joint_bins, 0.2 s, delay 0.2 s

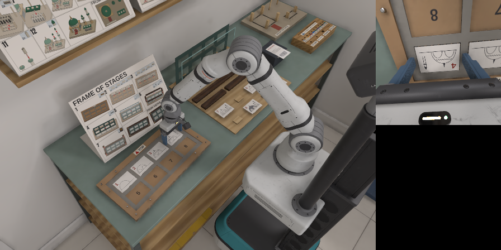R joints -27 38 107 0 35 23, 522 235 24, 0 0 -100, -8 100 0, 91. Torso joints 490. Base. Camera -80 797 1129, 42 -46 -78, -72 -69 2

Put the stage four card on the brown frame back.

128 124 128 128 132 128 216 128 128 128 128
